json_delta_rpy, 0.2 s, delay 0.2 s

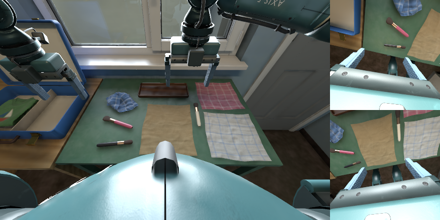R 411 -70 1043, 0 0 -100, 0 -100 0, 110. L 375 314 1018, 0 0 -100, 1 -100 0, 110. Base. Head 0 50. Camera 107 0 1267, 65 0 -76, 0 -100 0

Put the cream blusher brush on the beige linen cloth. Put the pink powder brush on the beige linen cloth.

{"left": {"position": {"x": -8.5, "y": 23.9, "z": -6.7}, "rotation": {"roll": -1.0, "pitch": 0.8, "yaw": 0.9}}}
